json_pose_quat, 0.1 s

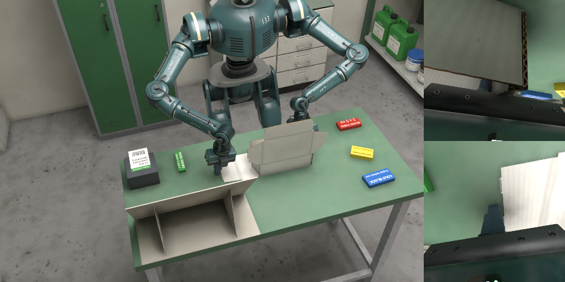R 472 -264 834, -5 -18 -98, -6 98 -18, 0. L 506 103 842, 58 -2 -82, 2 100 -1, 9. Base. Camera 1575 -504 2122, -70 15 -70, 26 96 -6
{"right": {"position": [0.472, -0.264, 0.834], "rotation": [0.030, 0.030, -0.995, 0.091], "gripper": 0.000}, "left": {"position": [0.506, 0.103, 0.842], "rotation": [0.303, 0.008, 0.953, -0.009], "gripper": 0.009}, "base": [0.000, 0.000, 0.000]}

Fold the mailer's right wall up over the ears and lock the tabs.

{"right": {"position": [0.474, -0.248, 0.827], "rotation": [0.031, 0.033, -0.995, 0.084]}, "left": {"position": [0.510, 0.104, 0.830], "rotation": [0.318, 0.003, 0.948, -0.008], "gripper": 0.007}}
